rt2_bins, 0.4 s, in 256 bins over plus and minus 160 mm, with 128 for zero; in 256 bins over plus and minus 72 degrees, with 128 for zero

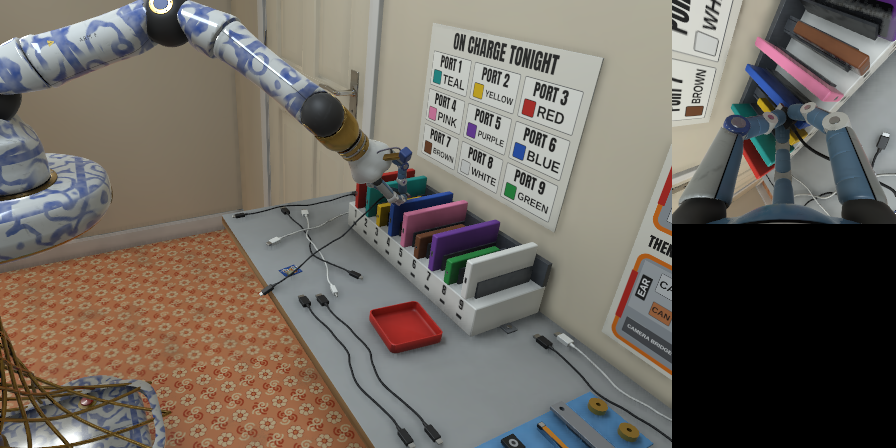R 755 -265 944, 71 0 -70, -70 -1 -71, 7, tips 0 -6 144, 14 6 146, -13 5 146. Base. Camera 208 -1033 1367, 41 78 -47, 89 -45 4

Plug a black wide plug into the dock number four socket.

0 88 128 112 128 126 129 255 128 127 128 128 128 128 128 129 128 128 128 128
